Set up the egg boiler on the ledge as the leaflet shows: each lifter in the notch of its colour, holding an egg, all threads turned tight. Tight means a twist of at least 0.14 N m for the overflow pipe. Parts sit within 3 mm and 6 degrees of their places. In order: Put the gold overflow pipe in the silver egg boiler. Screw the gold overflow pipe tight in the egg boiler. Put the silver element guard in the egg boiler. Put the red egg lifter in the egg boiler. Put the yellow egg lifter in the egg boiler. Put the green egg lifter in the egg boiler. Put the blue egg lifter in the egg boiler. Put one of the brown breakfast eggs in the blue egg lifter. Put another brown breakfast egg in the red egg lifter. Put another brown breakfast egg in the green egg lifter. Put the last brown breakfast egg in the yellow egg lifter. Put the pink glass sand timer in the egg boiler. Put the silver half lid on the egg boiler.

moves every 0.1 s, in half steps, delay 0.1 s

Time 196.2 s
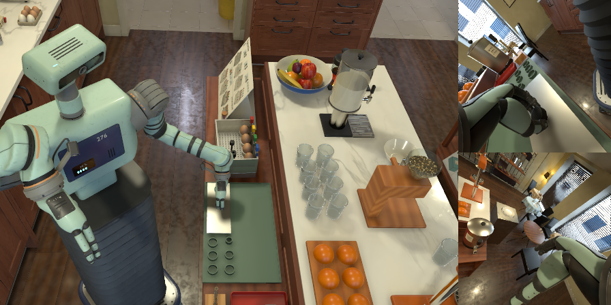C548 R443672347500600500566500425081t513490603i518589604m503590605e360659358 L512844489500600500491500600021t513477604i518443605m503444605e446781534

L500428500
L499412501e503478534
L497408506e506476537
L500410514e512470545
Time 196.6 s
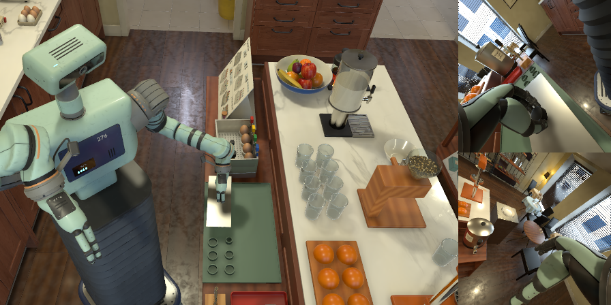C548 R444672347500600500566500425081t513490603i518589604m503590605e360659358 L512828490500600501491499600020t513476604i518443605m503444605e447776542

L503414528e513462549
L505418544
L508430561
L511442575499498501500
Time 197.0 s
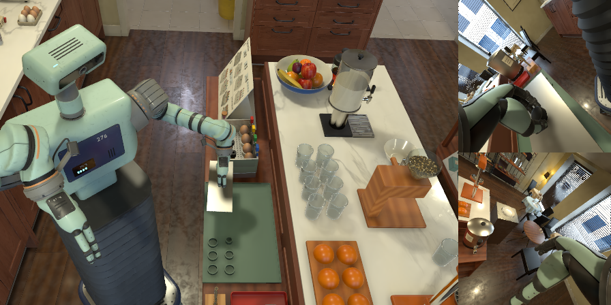C548 R444672347500600500566500425081t513490603i518589604m503590605e360659358 L513810497500600501491499600020t513476604i519443605m503444605e449766553

L511454586
L511462592500498500500e489460531
L511466595500496500500
L511466595
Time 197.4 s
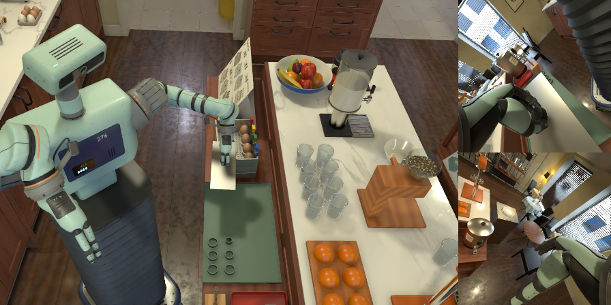C548 R444672348500600500566500425081t513490603i518589604m503590605e360659358 L515802514500600500490500599020t512476604i519443605m503444605e447758560

L514466595
L512468593503498500500
L511470595503496500500
L511474595
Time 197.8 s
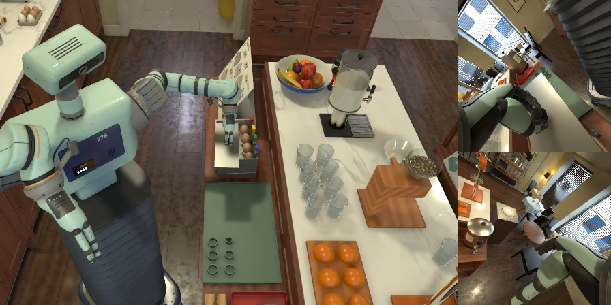C548 R444672348500600500566500425081t513490603i518589604m503590605e360659358 L519794538500600500488500599020t512476604i519443605m503444605e447747567

L511490589500498500500e516486507
L509512579
L508540558503498500500
L503560537503498500500
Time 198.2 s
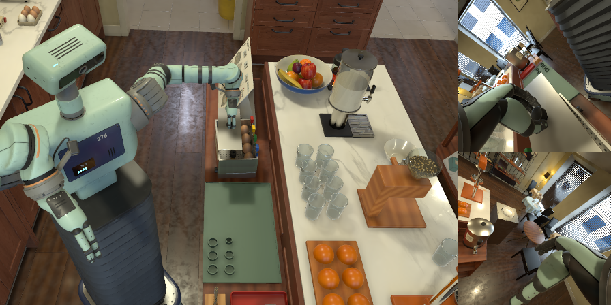C548 R443672348500600500566500425081t513490603i518589604m503590605e360659358 L521795557500600499486501599020t512476604i519443605m503444605e451746567

L500556517
L500542503t503485495i498510497
L499522496
hold
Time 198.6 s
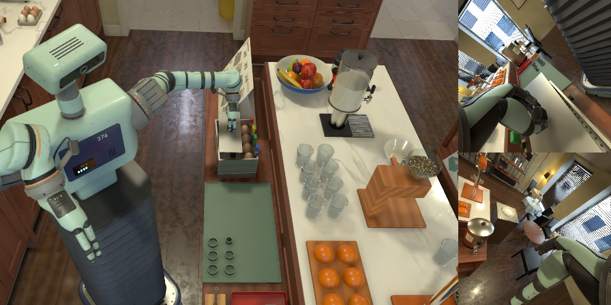C548 R444672348500600500566500425081t513490603i518589604m503590605e360659358 L522806561500600499486501599020t513476604i518443605m503444605e453751564

hold
hold
hold
hold
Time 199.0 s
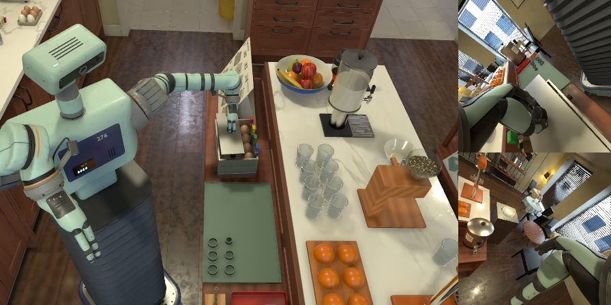C548 R444672348500600500566500425081t513490603i518589604m503590605e360659358 L521807561500600500486500599020t514476604i517443605m503444605e453752564

Lt500485496m501504499
hold
L499494496
hold
hold
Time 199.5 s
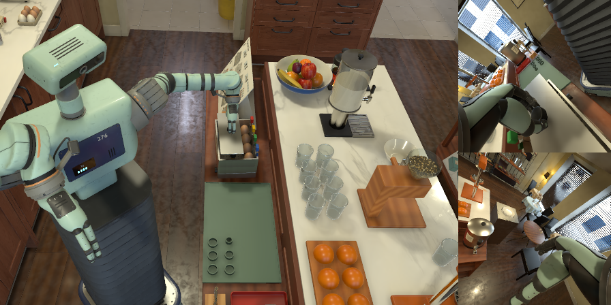C548 R444672348500600500566500425081t513490603i518589604m503590605e360659358 L522807561500600500486500599020t513476604i517443605m503444605e453752564

hold
L497508500501500499500
L496520501
L496524501503500497500
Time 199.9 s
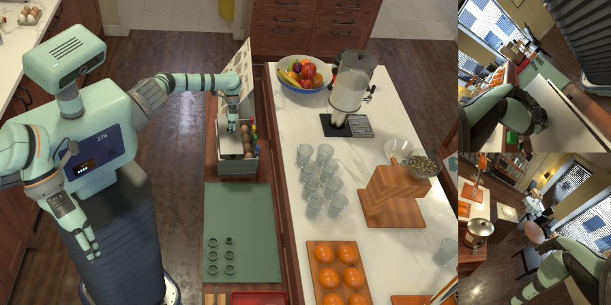C548 R444672348500600500566500425081t513490603i518589604m503590605e360659358 L521809561500600500485500599020t513476604i517443605m504444605e453753563

L496524501
L497520500
L499516499
L494512497
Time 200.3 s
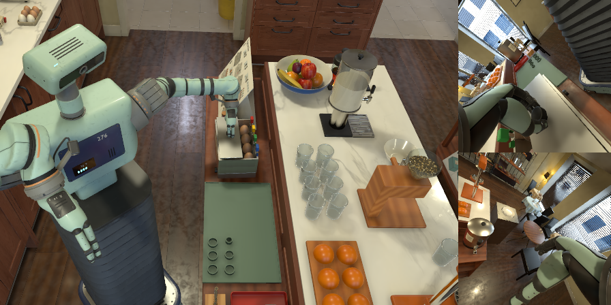C548 R444672348500600500566500425081t513490603i518589604m503590605e360659358 L521815562501600501486499599020t513476604i517443605m504444605e454756561

L490506496
hold
L496496499
hold
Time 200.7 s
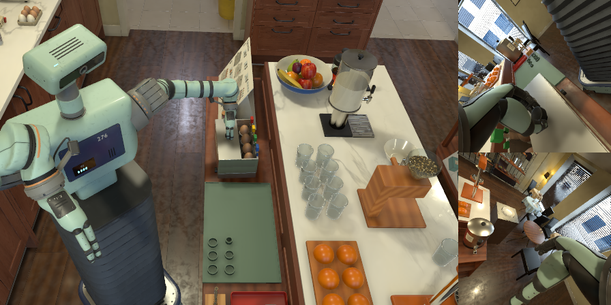C548 R444672348500600500566500425081t513490603i518589604m503590605e360659358 L520817561502600501486499599020t513476604i517443605m504444605e453757561

hold
Lt500489497i500508498m500504499
Lt500496499i500503499m500501499
Lt500501500i500499500m500499500
Lt500501500i500499500m500498500
Lt500502500i500498500m500498500
Lt500502500i500498500m500497500
Lt500504500i500496500m500496500
Lt500504500i500497500m500497500
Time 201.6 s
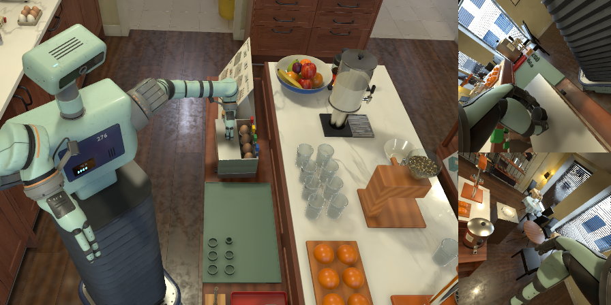C548 R443672348500600500566500425081t513490603i518589604m503590605e360659358 L520817562502600501486499599027t513480605i517440605m503441605e453757561

Li500499500
Lt500502500
L499494499
L499476499
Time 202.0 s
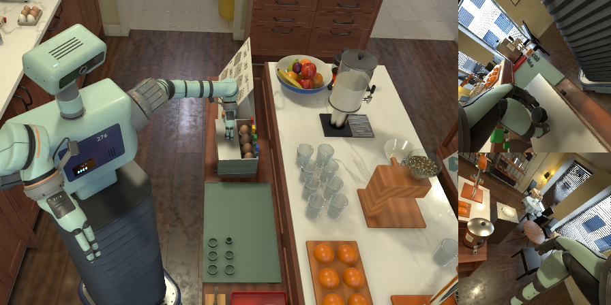C548 R444672348500600500566500425081t513490603i518589604m503590605e360659358 L520817562502600501486499599032t513483605i517438605m503438605e453757561

L497454497
L487432499
L475420497
L455422495e448464516
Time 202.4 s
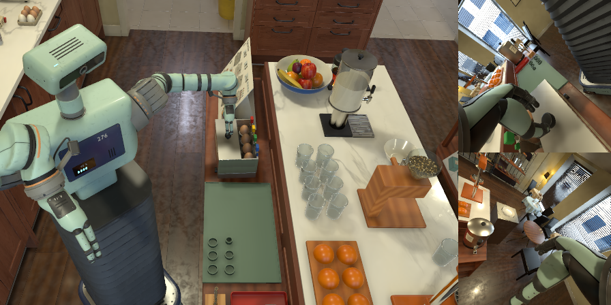C548 R444672348500600500566500425081t513490603i518589604m503590605e360659358 L517804561502600502485498599032t513483605i517438605m503438605e447749565

L438430492e435486501
L426442492e429504486
L426452492e435514478
L442464493e452516478
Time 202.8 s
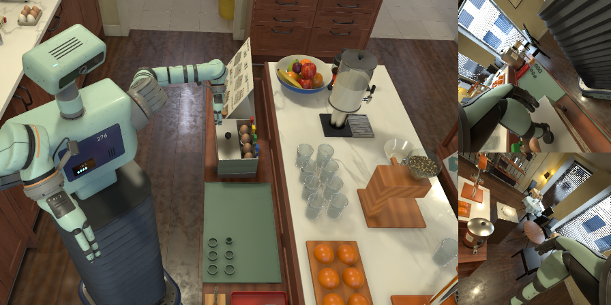C548 R443672348500600500566500425081t513490603i518589604m503590605e360659358 L503791560502600502485498599032t513483605i517438605m503438605e432749563

L462478496e470510485
L480490497e484504493
L494496500499500501500
L500498500
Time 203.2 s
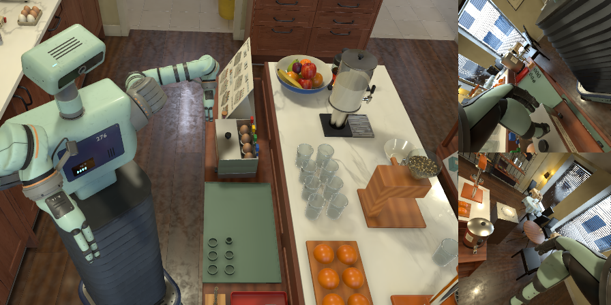C548 R443672348500600500566500425081t513490603i518589604m503590605e360659358 L497788560502600502485499599032t513483605i517438605m503438605e428750561

hold
hold
hold
hold
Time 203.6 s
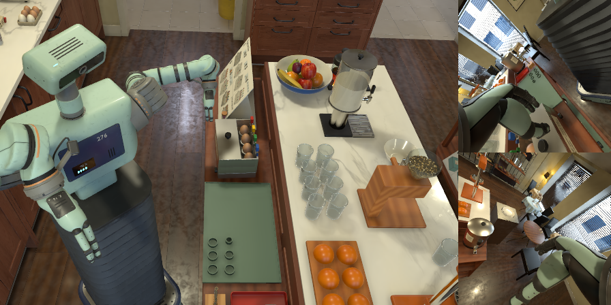C548 R443672348500600500566500425081t513490603i518589604m503590605e360659358 L497788560502600501485499599032t513483605i517438605m503438605e428750561

hold
hold
hold
hold
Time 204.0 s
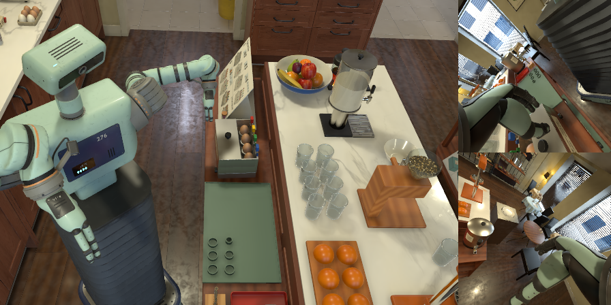C548 R443672348500600500566500425081t513490603i518589604m503590605e360659358 L497788560502600501485499599032t513483605i517438605m503438605e428750561

done
